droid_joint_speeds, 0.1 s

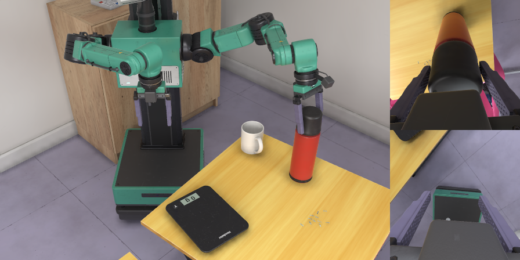R joints 118 3 -102 56 -62 97 -128, 447 56 214, 0 0 -100, 0 -100 0, 80. L joints -24 117 28 77 104 -85 -139, 471 537 220, 20 17 -97, -65 76 0, 80. Torso joints 412. Camera 1541 227 1008, -80 -3 -60, -2 100 -2

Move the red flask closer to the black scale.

[0.00, 0.00, 0.00, 0.01, 0.00, 0.00, 0.00, 0.00, 0.05, -0.04, -0.02, 0.08, -0.03, -0.01, 0.04, 0.26, 0.000]
